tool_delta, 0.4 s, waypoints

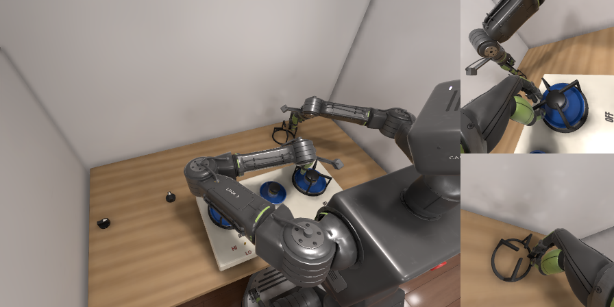R 326 731 835, 0 100 0, 3 0 100, 0, tips 15 38 124, 24 52 126, 6 53 125, -10 42 56, -22 41 51. L 302 670 537, 9 100 2, -43 6 -90, 20, tips 15 -29 124, 24 -64 125, 6 -64 125, -10 -40 66, -21 -39 59. Base. Camera 799, 3 74 67, 100 -3 0

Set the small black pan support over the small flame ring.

R500500500500500500500t508545470i492475486m498479486r500500500l500500500 L494500479500500498500t500500500i500499500m500500500r500500500l500500499 B500500500
